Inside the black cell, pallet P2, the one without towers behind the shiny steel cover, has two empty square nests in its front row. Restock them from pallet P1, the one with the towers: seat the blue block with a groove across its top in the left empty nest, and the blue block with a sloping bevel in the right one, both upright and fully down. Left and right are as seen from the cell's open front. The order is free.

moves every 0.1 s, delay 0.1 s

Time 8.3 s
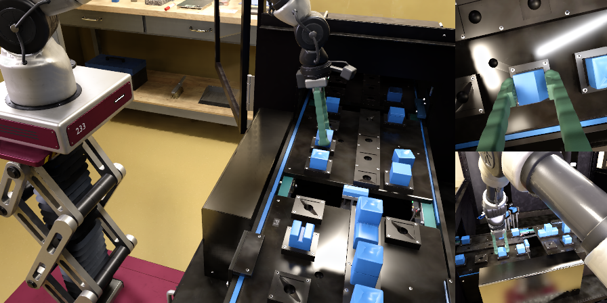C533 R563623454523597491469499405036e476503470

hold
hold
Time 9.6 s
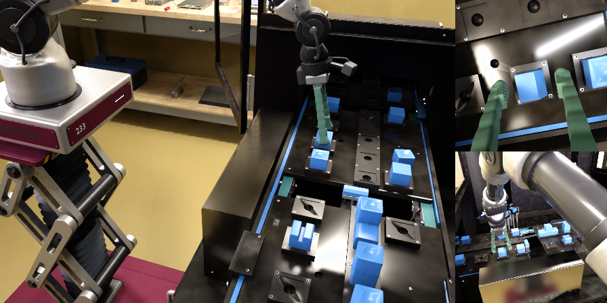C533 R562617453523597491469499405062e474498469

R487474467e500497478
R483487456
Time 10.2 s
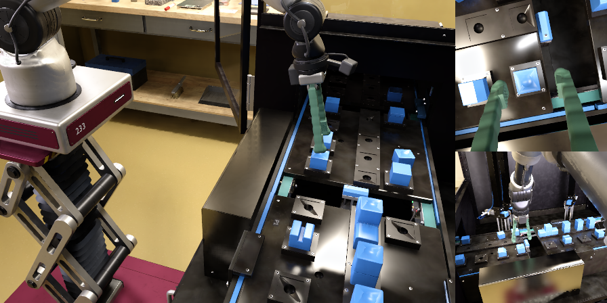C533 R552610425524597491469499405062e468489452

R481499451500500499500
R481499451
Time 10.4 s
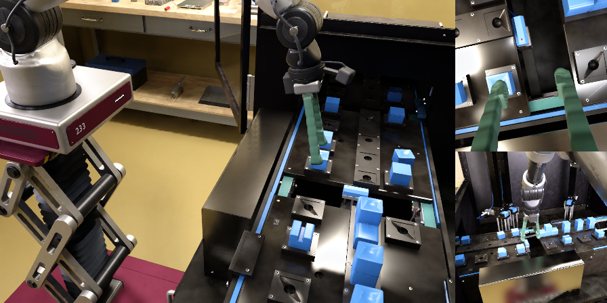C533 R548610414524597491469499405062e466488445

R480499450
R480499452
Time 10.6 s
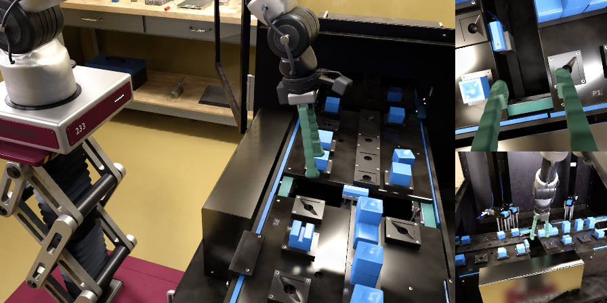C533 R544610403524597491469499405062e464488437

R480499451
R481499451500499500500
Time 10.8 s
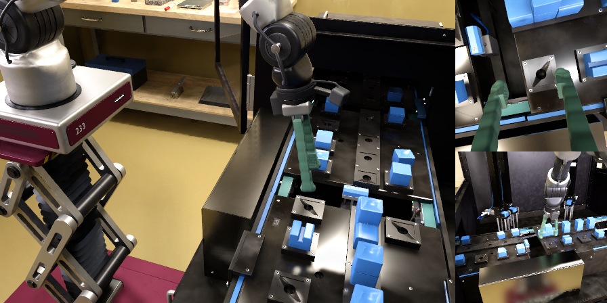C533 R540610392524597491469499405062e461488430

R481500453
R483502458
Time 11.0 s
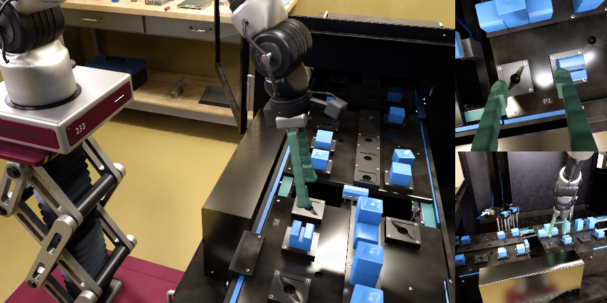C533 R537610381524597492470499405062e459489422

R487503469
R491503480
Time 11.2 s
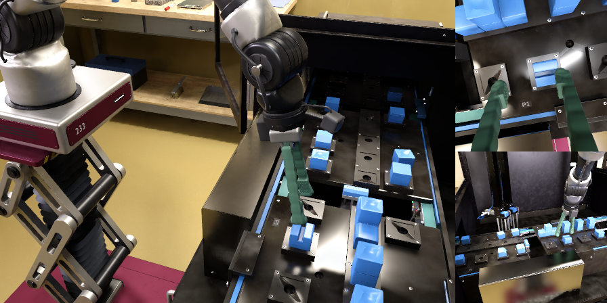C533 R534611374524597492470500405062e457490417

R494502490
hold
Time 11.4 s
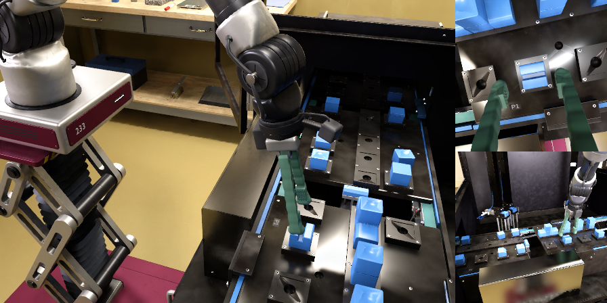C533 R533612371524597492470499405062e457491415

hold
hold
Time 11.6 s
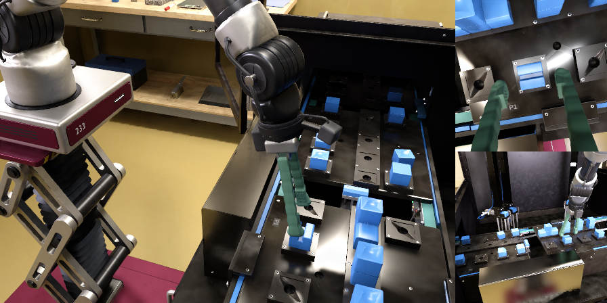C533 R533612371524597492470499405062e457491415

R501508500
R504516499500501500500
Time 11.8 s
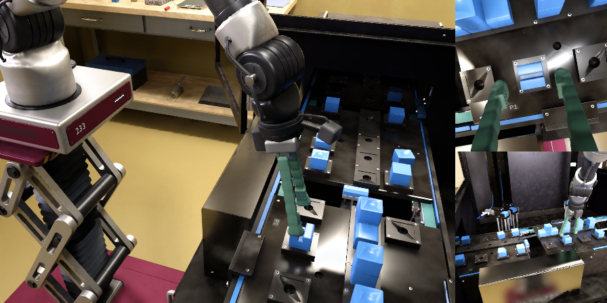C533 R534613371524597492470499405062e458492415

R505519499
R503517499
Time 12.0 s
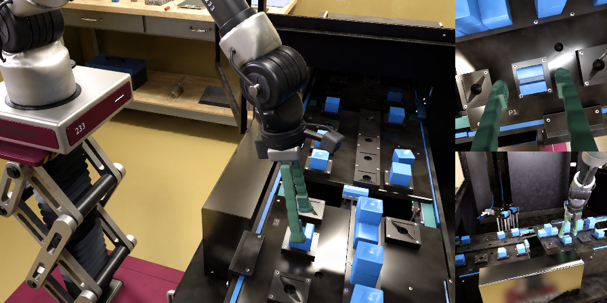C533 R535618371524597492469499405062e460495414

R500512500500501499500
R499508500500501499490
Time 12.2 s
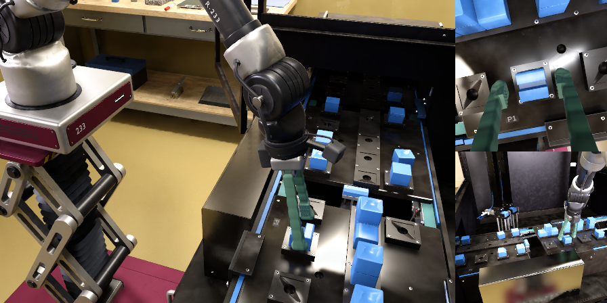C533 R536620371524597492469499405062e461497414

R499504500
R499502501
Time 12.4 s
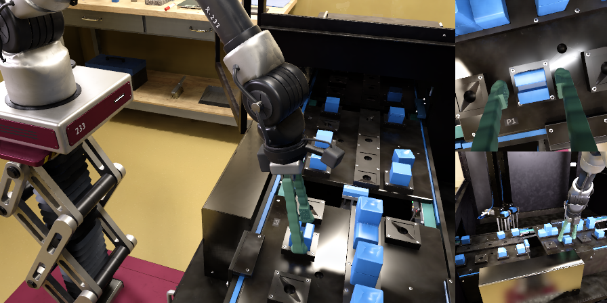C533 R536622371524597491468499405052e461498413

hold
hold
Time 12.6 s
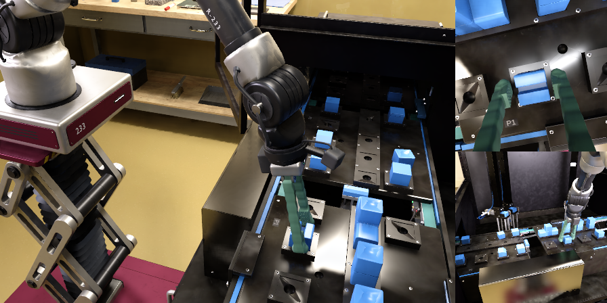C533 R536622371524597491468500405052e461498413

R498499500500500500474
hold
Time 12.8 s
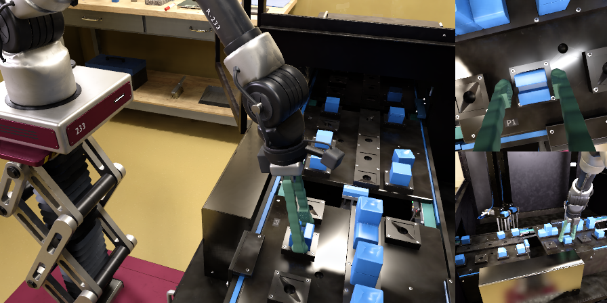C533 R536622371524597491468499405038e462498413

hold
hold
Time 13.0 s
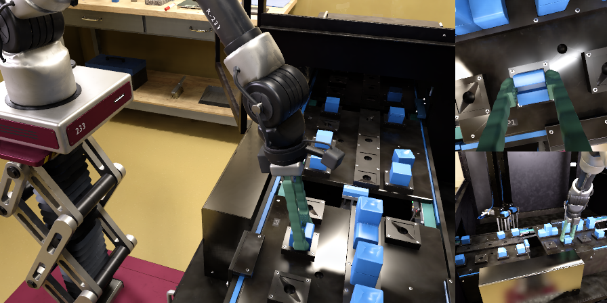C533 R536622371524597491468499405036e462498413

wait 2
R498490501
R499480503
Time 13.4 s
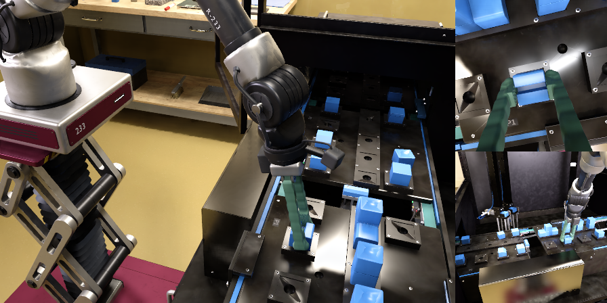C533 R536622371524597491468500405036e461497413

R503470514
R508468527
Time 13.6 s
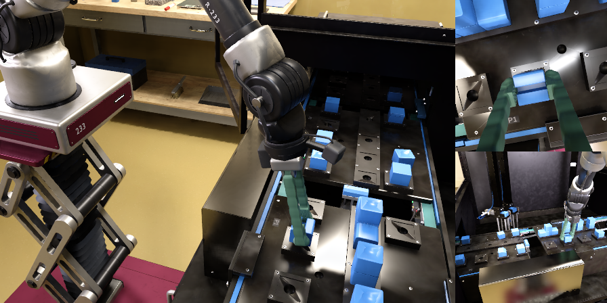C533 R536617372524597491468500405036e460494416

R513477541
R515490550
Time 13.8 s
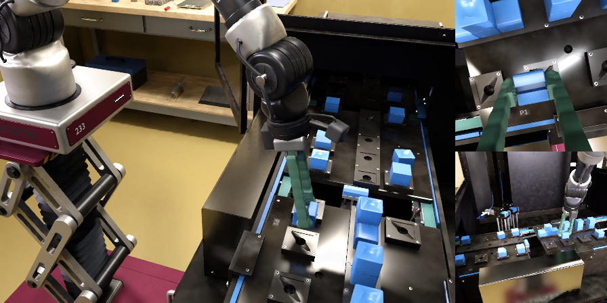C533 R538612377525597491468500405036e460491419

R516497553
R516498554
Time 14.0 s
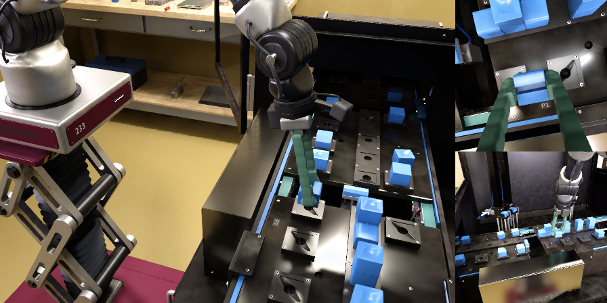C533 R541609387524597491468500405036e461489426

R516499553
R516499553
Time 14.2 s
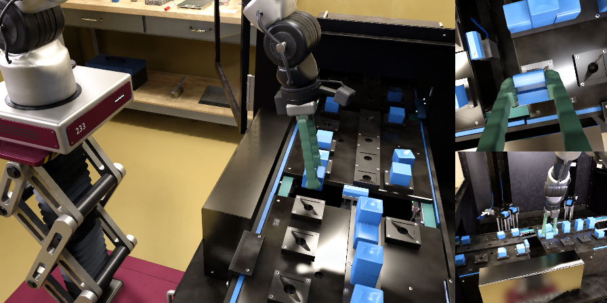C533 R546609402524597491468499405036e465488438

R516500554
R516499553
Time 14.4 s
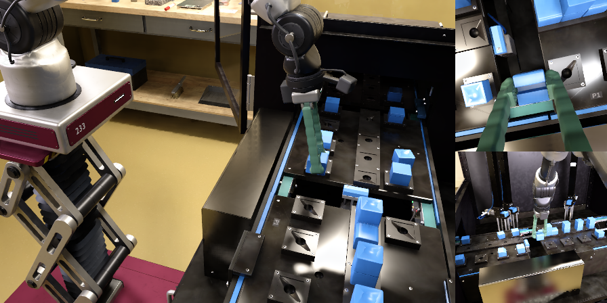C533 R550609413524597491468499405036e466489446

R516499554e521523534
R516498554
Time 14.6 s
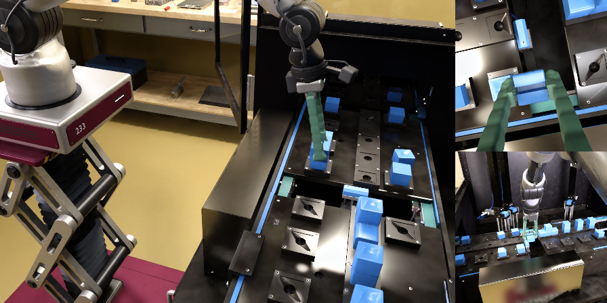C533 R553609425524597491468499405036e468490454

R516499555
R516499553
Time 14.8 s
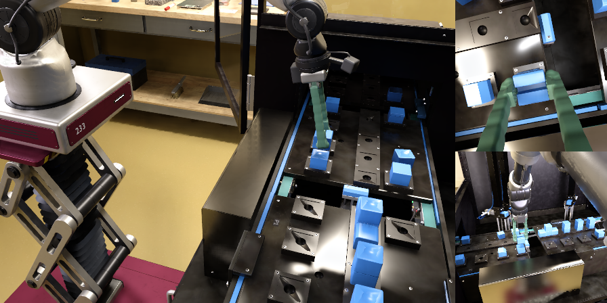C533 R557609437524597491468499405036e470492462

R516499552500499499500
R516499554
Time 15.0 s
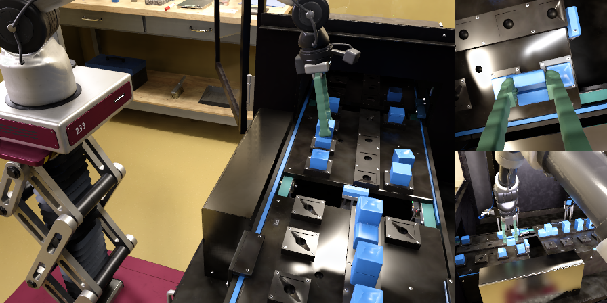C533 R561609448524597491468499405036e471494469

R516500554
R515503553
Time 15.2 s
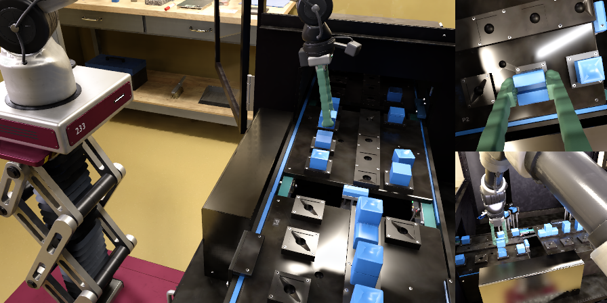C533 R565609460524597492469500405036e472497476

R513513547
R511521538
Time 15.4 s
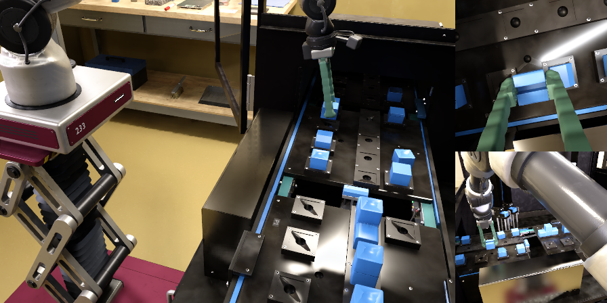C533 R568611472524597491469499405036e474502482

R506524523500500499500
R500520508
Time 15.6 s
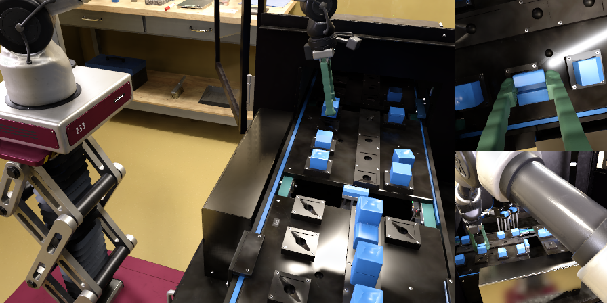C533 R571616479524597491469499405036e476508485

R497511501
hold
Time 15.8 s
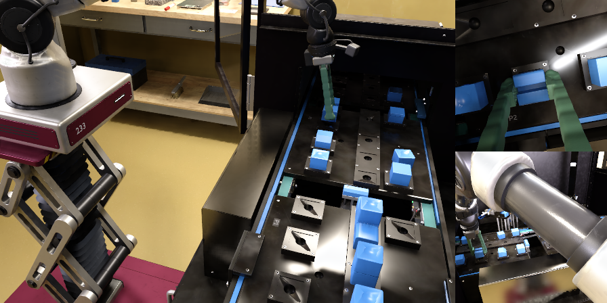C533 R571620480524597491469499405036e476510485

R498499500
hold
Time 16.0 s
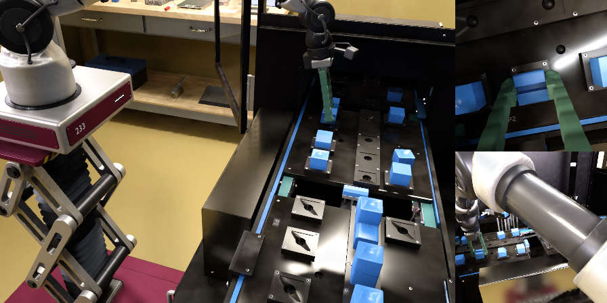C533 R571621480525596491469499405036e476509485

hold
hold
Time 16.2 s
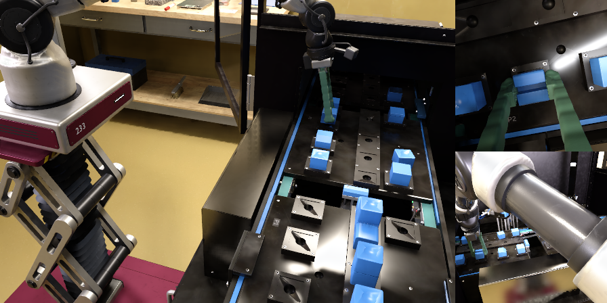C533 R571621480525597491469499405036e476510485

R498502500500500501500
R498504500
R499505499
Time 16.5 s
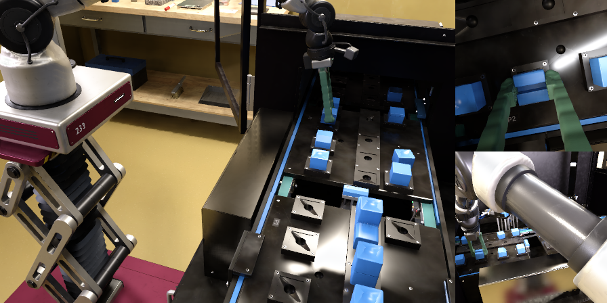C533 R571622480524597491469499405036e477511485

R499503500
R498503501
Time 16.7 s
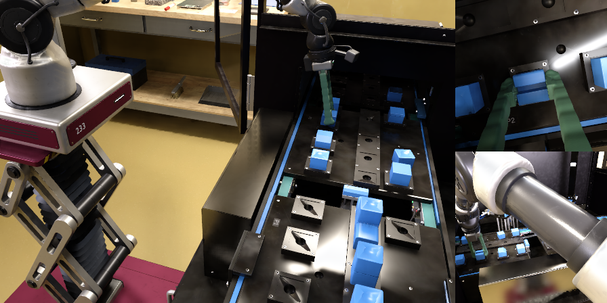C533 R571623479524597491469499405036e477511485

R498502501
R498501500
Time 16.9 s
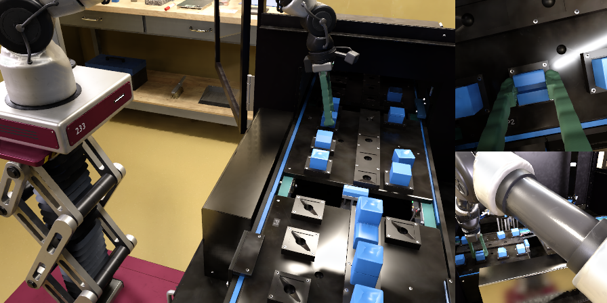C533 R571624480524597491469499405036e478512485

hold
R497500500
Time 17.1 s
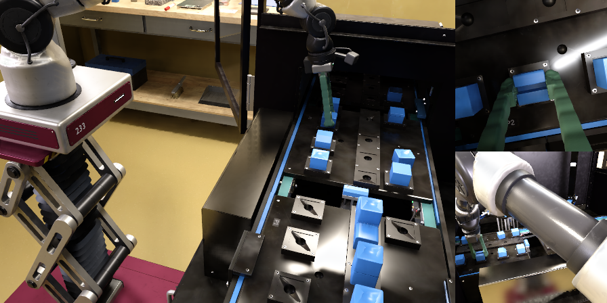C533 R571624480524597492469499405036e478512485

hold
hold
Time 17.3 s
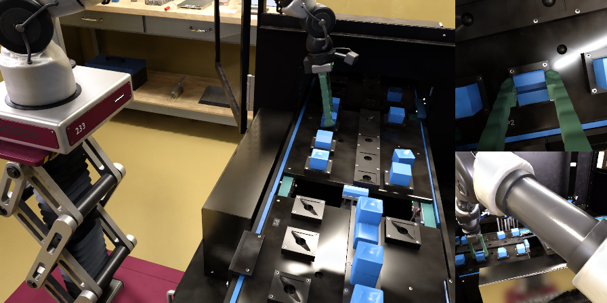C533 R571624479524597492469499405036e477512485

R498500500500500501525
hold
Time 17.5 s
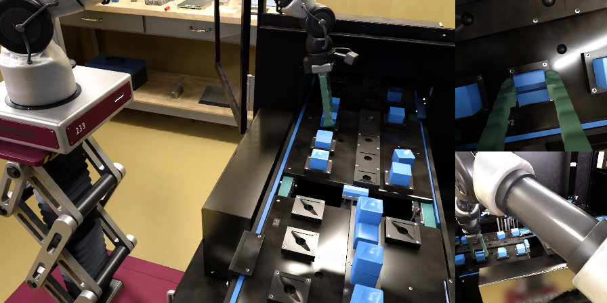C533 R571624479523597492469499405041e478512485

hold
hold
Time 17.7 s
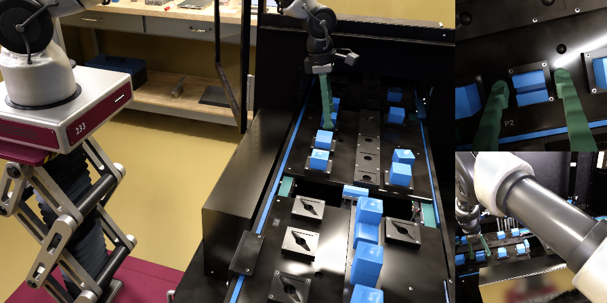C533 R571624479523597492469499405062e478512485

R497495501
R496490502
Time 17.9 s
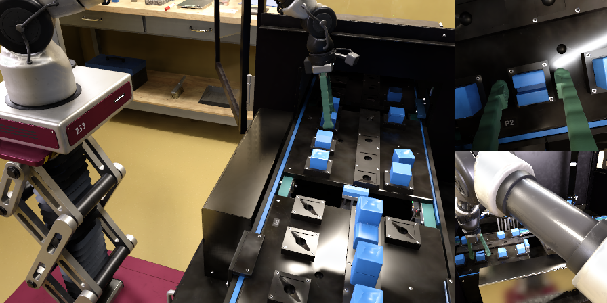C533 R571624479523597492469499405062e478512485

R494479502
R491467503
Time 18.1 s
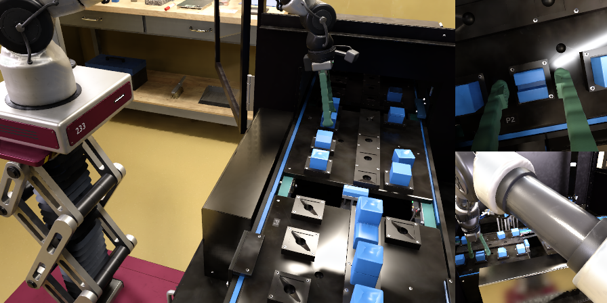C533 R570620480523597492469499405062e476509485

R488460504
R488458504
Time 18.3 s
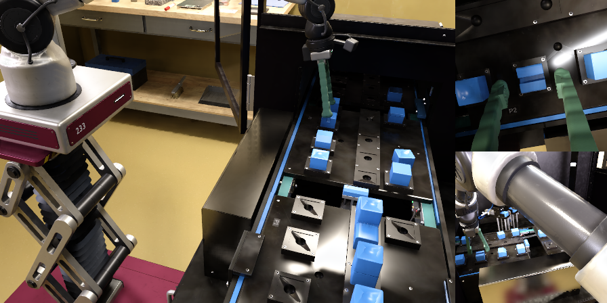C533 R568611481524597492469499405062e473502485

R490464503
R492475503
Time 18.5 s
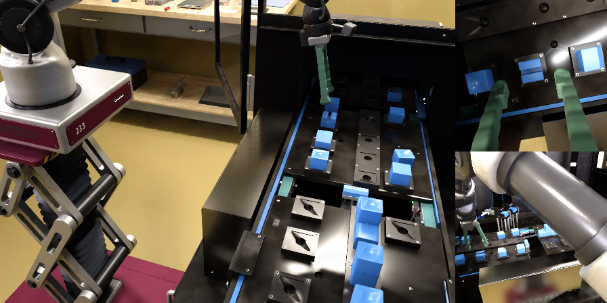C533 R566603481524597492469500405062e469497485

R495487502
R497495501
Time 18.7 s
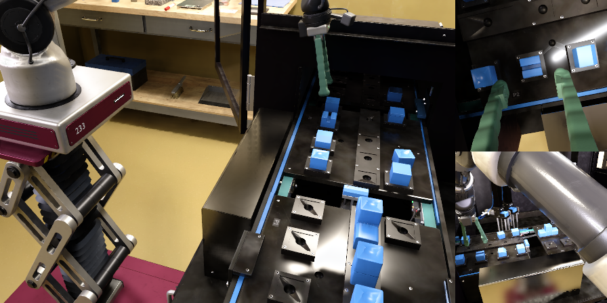C533 R565600482524597492469499405062e468495485

hold
hold
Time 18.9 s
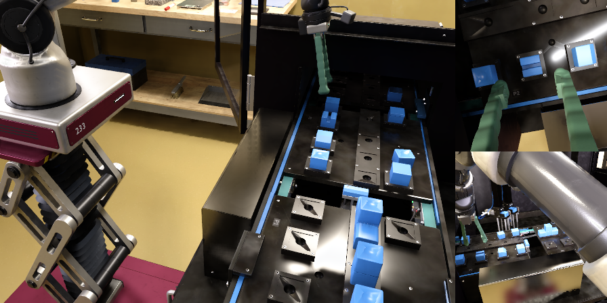C533 R565600482523597492469499405062e468495485

hold
hold
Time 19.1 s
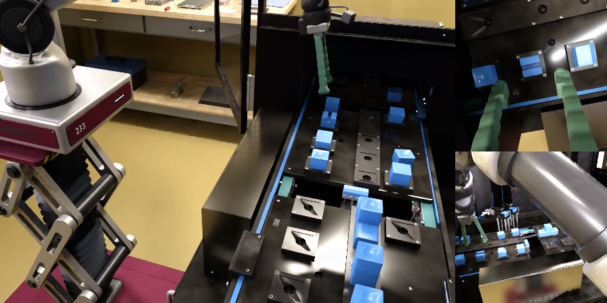C533 R565600482523597492469499405062e468495485

hold
hold
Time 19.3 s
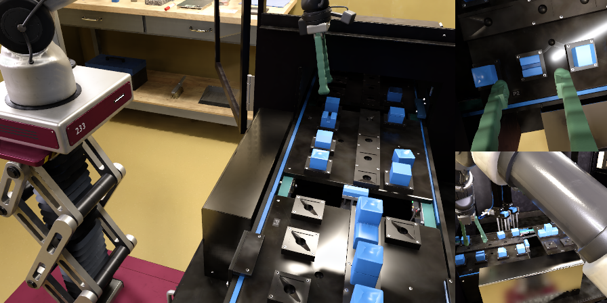C533 R565600482523597492469499405062e468495485

hold
hold
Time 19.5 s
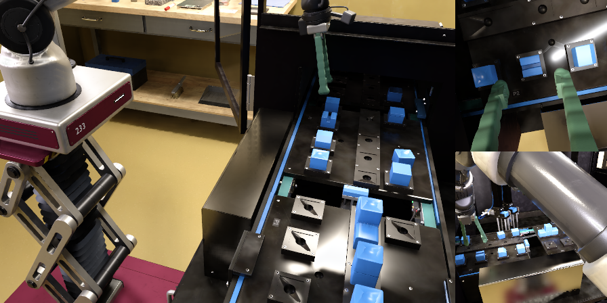C533 R565600482523597492469499405062e468495485

done
